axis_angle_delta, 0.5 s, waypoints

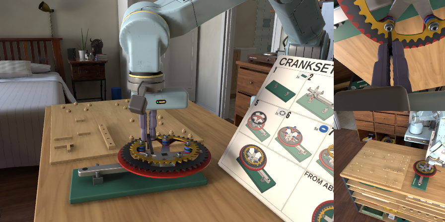R 673 218 955, -1 -1 -100, -98 22 1, 4. Base. Camera 822 714 1156, -34 -89 -29, -93 35 1

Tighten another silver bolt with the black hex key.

position: -0.5 0.0 0.1; rotation: 0.00 0.00 1.00 56.7; gripper: 0.0
base: 0.0 0.0 0.0
